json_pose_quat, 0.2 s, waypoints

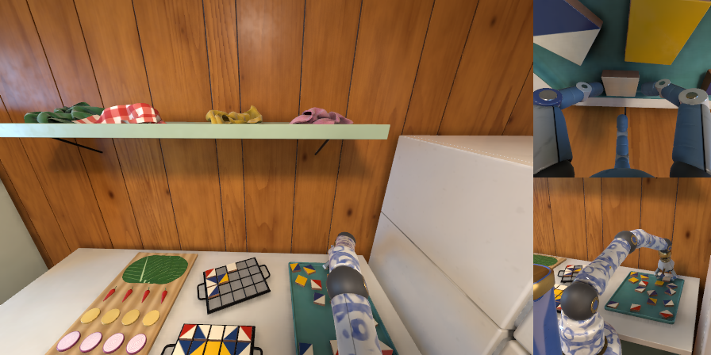R 788 -156 28, 44 -5 -90, 47 86 18, 60, tips 0 -38 140, 33 19 140, -33 19 140. Base. Camera 33 154 768, 94 3 -35, 4 -100 0
{"arm": {"position": [0.788, -0.156, 0.028], "rotation": [0.226, 0.261, 0.938, 0.034], "gripper": 0.060, "thumb": [0.000, -0.038, 0.140], "index": [0.033, 0.019, 0.140], "middle": [-0.033, 0.019, 0.140]}, "base": [0.000, 0.000, 0.000]}

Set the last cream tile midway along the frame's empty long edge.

{"arm": {"position": [0.789, -0.158, 0.026], "rotation": [0.225, 0.262, 0.938, 0.036], "gripper": 0.050, "thumb": [0.000, -0.034, 0.134], "index": [0.029, 0.016, 0.134], "middle": [-0.029, 0.016, 0.134]}}
